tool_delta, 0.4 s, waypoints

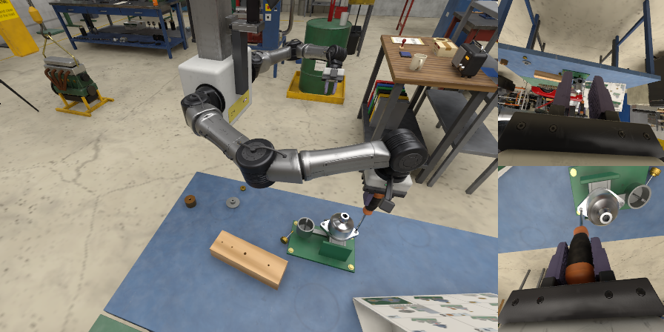R 330 507 395, 0 100 0, -97 0 26, 29. L 387 530 1084, -15 82 -56, 97 1 -25, 26. Base. Camera 787, -2 69 73, 100 2 0

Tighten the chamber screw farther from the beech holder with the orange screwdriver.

R499499499500500388471 L500500500500500500500
